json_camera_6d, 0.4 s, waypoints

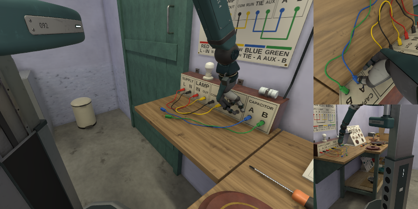R 325 24 600, 66 75 0, -33 30 89, 12, tips 16 28 124, 16 67 125, 7 44 68. Base. Camera 368, -2 -89 -45
{"arm": {"position": [0.325, 0.024, 0.600], "rotation": [-0.669, 0.593, -0.447, -0.332, 0.299, 0.895], "gripper": 0.012, "thumb": [0.016, 0.028, 0.124], "index": [0.016, 0.067, 0.125], "middle": [0.007, 0.044, 0.068]}, "base": [0.000, 0.000, 0.000]}

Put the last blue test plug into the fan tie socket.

{"arm": {"position": [0.263, 0.006, 0.622], "rotation": [-0.864, 0.500, -0.064, -0.037, 0.063, 0.997], "gripper": 0.012, "thumb": [0.015, 0.028, 0.124], "index": [0.015, 0.066, 0.126], "middle": [0.007, 0.044, 0.073]}, "base": [0.000, 0.000, 0.000]}
